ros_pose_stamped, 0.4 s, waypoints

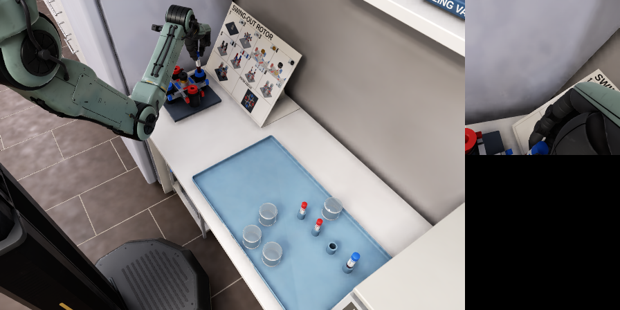R 614 392 184, 5 5 -100, 80 60 7, 10, tips 20 40 148, 31 69 150, 8 69 150, -14 51 68. Base. Camera 91 -565 949, 36 51 -79, 81 -59 -2
pose: {position: {x: 0.6136, y: 0.3918, z: 0.1843}, orientation: {x: 0.447, y: 0.894, z: 0.035, w: 0.009}}
gripper: {position: 0.0095}
thumb: {thumb_x: 0.0200, thumb_y: 0.0401, thumb_z: 0.1483}
index: {index_x: 0.0311, index_y: 0.0689, index_z: 0.1501}
middle: {middle_x: 0.0077, middle_y: 0.0686, middle_z: 0.1497}
ring: {ring_x: -0.0135, ring_y: 0.0513, ring_z: 0.0675}
base: {forward: 0.0000, left: 0.0000, turn_left: 0.000}

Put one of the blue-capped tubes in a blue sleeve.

pose: {position: {x: 0.6135, y: 0.3915, z: 0.1378}, orientation: {x: 0.447, y: 0.894, z: 0.035, w: 0.010}}
gripper: {position: 0.0000}
thumb: {thumb_x: 0.0208, thumb_y: 0.0492, thumb_z: 0.1456}
index: {index_x: 0.0299, index_y: 0.0633, index_z: 0.1482}
middle: {middle_x: 0.0075, middle_y: 0.0645, middle_z: 0.1479}
base: {forward: -0.0001, left: 0.0000, turn_left: 0.000}
